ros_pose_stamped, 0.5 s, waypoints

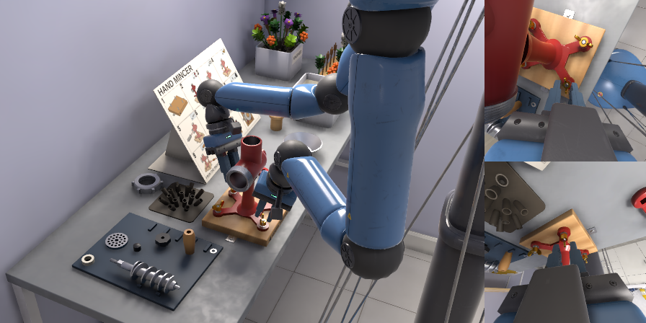R 461 -106 79, -40 23 -89, -40 -91 -6, 20. L 328 -8 73, 32 -19 -93, -94 -17 -29, 20. Base. Camera -40 945 901, 34 -76 -55, -91 -42 1
right_pose: {position: {x: 0.4612, y: -0.1059, z: 0.0787}, orientation: {x: -0.952, y: 0.193, z: 0.224, w: 0.076}}
right_gripper: {position: 0.0197}
left_pose: {position: {x: 0.3282, y: -0.0084, z: 0.0731}, orientation: {x: -0.743, y: 0.641, z: -0.188, w: 0.035}}
left_gripper: {position: 0.0200}
base: {forward: 0.0000, left: 0.0000, turn_left: 0.000}

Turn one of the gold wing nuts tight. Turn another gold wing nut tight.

right_pose: {position: {x: 0.4622, y: -0.1054, z: 0.0776}, orientation: {x: -0.922, y: -0.305, z: 0.159, w: 0.176}}
left_pose: {position: {x: 0.3286, y: -0.0082, z: 0.0765}, orientation: {x: -0.963, y: 0.191, z: -0.183, w: -0.061}}
base: {forward: 0.0001, left: 0.0000, turn_left: 0.000}
